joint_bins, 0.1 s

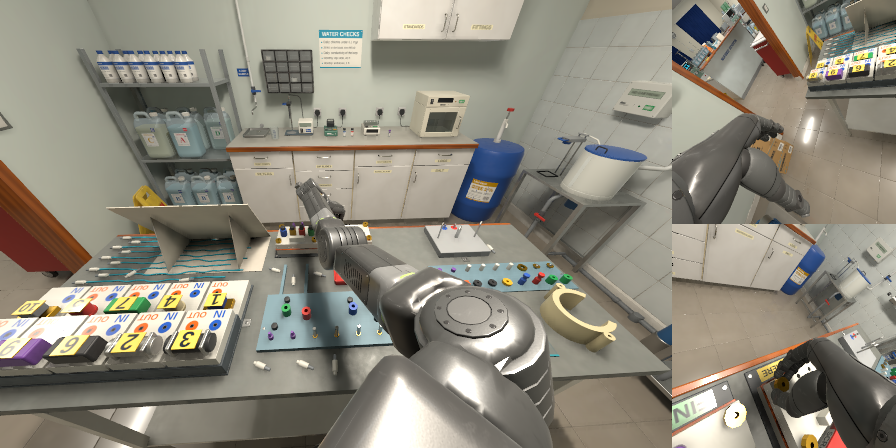R joints 62 21 24 27 -47 -78 73, 552 -601 75, 0 -1 -100, -15 -99 1, 15, tips 16 32 124, 25 59 125, 6 65 126, -10 42 56, -22 42 51. L joints 66 105 -20 100 105 -98 4, 263 523 485, -1 0 -100, -100 0 1, 96, tips 15 12 123, 21 -106 124, 4 -106 125, -13 -107 122, -28 -104 102. Torso joints 384. Base. Head -48 38. Camera 51 -64 640, 53 -59 -61, -75 -67 0

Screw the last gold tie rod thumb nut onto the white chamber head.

129 128 128 127 128 128 129 53 128 128 128 128 129 128 128 129 128 128 128 128 128 128 128 127 128 128 128 128 128 128 255 128 128 128 128 128 128 128 128 128 128 128 128 128 128 128 128 128 128 128 128 128
